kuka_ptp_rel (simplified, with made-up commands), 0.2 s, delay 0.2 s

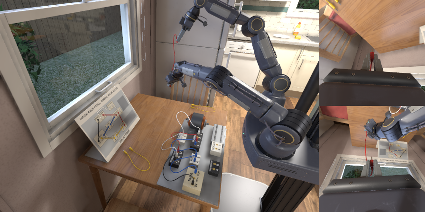R joints -10 35 8 38 -22 85 -6, 645 -195 557, 43 12 -89, -26 97 0, 10. L joints -25 79 21 37 -36 43 3, 687 -211 239, 41 -43 -80, 64 77 -8, 11. Torso joints 574. Base. Camera 359 901 837, 28 -78 -56, -94 -35 2

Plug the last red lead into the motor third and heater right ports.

R: PTP_REL {A1 0.04, A2 0.90, A3 -0.02, A4 -1.15, A5 -0.01, A6 0.35, A7 -0.22}
R: GRIP(0.0)
L: PTP_REL {A1 0.10, A2 0.70, A3 0.29, A4 -1.22, A5 0.19, A6 0.54, A7 -0.67}
L: GRIP(0.0)
SET_base({forward -19.3, left -0.2, turn_left 0.13})
